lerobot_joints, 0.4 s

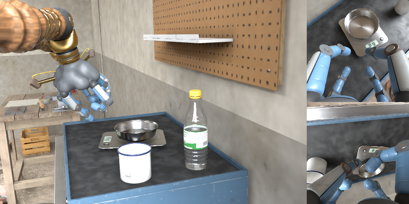R joints 29 85 -89 105 75 -77 35, 713 16 1094, 24 21 -95, 71 63 31, 15, tips 0 0 179, 34 0 132, 0 34 132, -34 0 132. L joints -40 85 97 111 -47 -101 22, 757 233 1086, 45 -42 -78, -8 -90 43, 65, tips 0 40 179, 39 0 179, -1 -45 179, -46 -1 180. Torso joints 413. Camera 644 -914 1333, 27 94 -22, 96 -28 -4
{"right_j1.pos": 29.4, "right_j2.pos": 85.1, "right_j3.pos": -88.9, "right_j4.pos": 104.8, "right_j5.pos": 74.6, "right_j6.pos": -77.4, "right_j7.pos": 34.8, "right_grip.pos": 8, "right_thumb_x.pos": 0.0, "right_thumb_y.pos": -0.2, "right_thumb_z.pos": 178.9, "right_index_x.pos": 34.1, "right_index_y.pos": 0.1, "right_index_z.pos": 131.8, "right_middle_x.pos": -0.1, "right_middle_y.pos": 34.4, "right_middle_z.pos": 131.9, "right_ring_x.pos": -34.0, "right_ring_y.pos": -0.1, "right_ring_z.pos": 131.9, "left_j1.pos": -40.5, "left_j2.pos": 85.4, "left_j3.pos": 96.8, "left_j4.pos": 111.1, "left_j5.pos": -47.5, "left_j6.pos": -101.0, "left_j7.pos": 22.3, "left_grip.pos": 33, "left_thumb_x.pos": 0.0, "left_thumb_y.pos": 39.9, "left_thumb_z.pos": 178.6, "left_index_x.pos": 39.4, "left_index_y.pos": 0.2, "left_index_z.pos": 178.6, "left_middle_x.pos": -0.8, "left_middle_y.pos": -45.2, "left_middle_z.pos": 179.4, "left_ring_x.pos": -45.6, "left_ring_y.pos": -0.7, "left_ring_z.pos": 179.7, "t1.pos": 413.3}

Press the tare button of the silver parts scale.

{"right_j1.pos": 31.4, "right_j2.pos": 86.0, "right_j3.pos": -87.4, "right_j4.pos": 107.3, "right_j5.pos": 76.4, "right_j6.pos": -79.0, "right_j7.pos": 34.8, "right_grip.pos": 8, "right_thumb_x.pos": 0.0, "right_thumb_y.pos": -0.9, "right_thumb_z.pos": 178.9, "right_index_x.pos": 33.4, "right_index_y.pos": 0.1, "right_index_z.pos": 132.2, "right_middle_x.pos": 0.0, "right_middle_y.pos": 34.6, "right_middle_z.pos": 132.5, "right_ring_x.pos": -33.4, "right_ring_y.pos": 0.0, "right_ring_z.pos": 132.2, "left_j1.pos": -38.8, "left_j2.pos": 86.3, "left_j3.pos": 95.0, "left_j4.pos": 112.1, "left_j5.pos": -49.6, "left_j6.pos": -103.8, "left_j7.pos": 21.2, "left_grip.pos": 31, "left_thumb_x.pos": 0.0, "left_thumb_y.pos": 39.3, "left_thumb_z.pos": 179.4, "left_index_x.pos": 40.2, "left_index_y.pos": 0.2, "left_index_z.pos": 178.7, "left_middle_x.pos": 0.0, "left_middle_y.pos": -40.8, "left_middle_z.pos": 178.3, "left_ring_x.pos": -39.6, "left_ring_y.pos": 0.4, "left_ring_z.pos": 179.0, "t1.pos": 413.6}
